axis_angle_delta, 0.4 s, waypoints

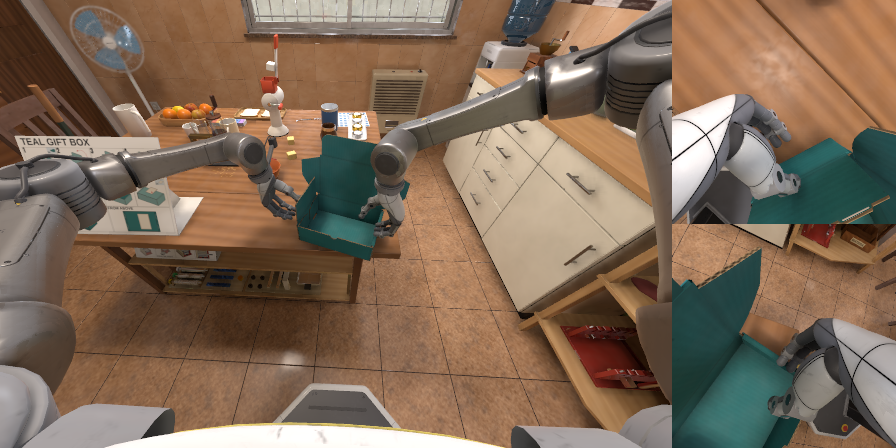R 580 -80 104, 20 53 -83, -22 -80 -56, 43, tips 14 21 134, 25 81 135, 7 81 135, -11 81 132. L 657 150 80, -4 -77 -63, -20 -61 76, 47, tips 13 -19 134, 25 -82 136, 6 -83 135, -11 -84 131. Base. Head 2 47. Camera 133 5 572, 68 2 -74, 4 -100 0

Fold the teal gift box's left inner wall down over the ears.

right position: 0.1 0.1 -0.9; rotation: 0.89 -0.43 -0.12 0.8; gripper: 5.5; thumb: 0.0 0.0 0.0; index: 0.1 0.9 0.1; middle: 0.0 1.4 0.4; ring: 0.0 0.0 0.0
left position: -1.1 -3.7 0.5; rotation: 0.95 -0.31 -0.03 9.8; gripper: 5.0; thumb: -0.1 0.3 0.0; index: 0.0 0.1 0.0; middle: 0.0 0.0 0.0; ring: 0.0 0.0 0.0
base: 0.0 0.0 0.0
